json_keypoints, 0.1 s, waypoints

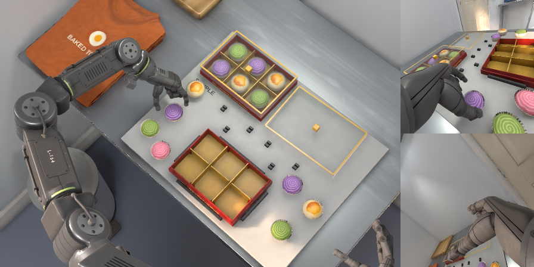R 518 -108 1135, 2 100 -3, 100 -2 5, 81, tips 13 -10 103, 18 89 104, 3 90 105, -11 90 102, -24 88 86. L 433 476 876, -20 -41 -89, -90 44 0, 43, tips 12 -2 104, 13 -77 105, 5 -37 62, -8 -34 56, -18 -33 50. Camera 155 -202 2333, 18 35 -92, 82 -57 -5
{"right": {"points": [515.3, -228.1, 1139.0, 467.9, -107.1, 1133.0, 568.3, -109.3, 1137.6], "thumb": [12.5, -10.3, 103.3], "index": [17.8, 89.0, 104.3], "middle": [3.3, 89.6, 105.3], "ring": [-10.6, 89.9, 102.2], "little": [-23.6, 87.9, 85.8]}, "left": {"points": [457.0, 525.0, 982.6, 405.1, 489.5, 875.7, 461.4, 462.2, 875.7], "thumb": [12.4, -1.8, 104.5], "index": [12.6, -76.9, 105.1], "middle": [5.0, -36.9, 62.0], "ring": [-8.2, -33.7, 55.8], "little": [-17.7, -32.6, 49.8]}}

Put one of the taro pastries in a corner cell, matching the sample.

{"right": {"points": [515.4, -228.3, 1138.9, 468.0, -107.3, 1133.0, 568.4, -109.5, 1137.6]}, "left": {"points": [457.2, 524.5, 972.8, 405.7, 489.5, 865.7, 460.8, 462.3, 865.7], "thumb": [12.5, -1.6, 104.5], "index": [12.5, -77.0, 105.1], "middle": [5.2, -36.3, 63.2], "ring": [-8.4, -33.9, 55.1], "little": [-17.5, -32.6, 49.8]}}
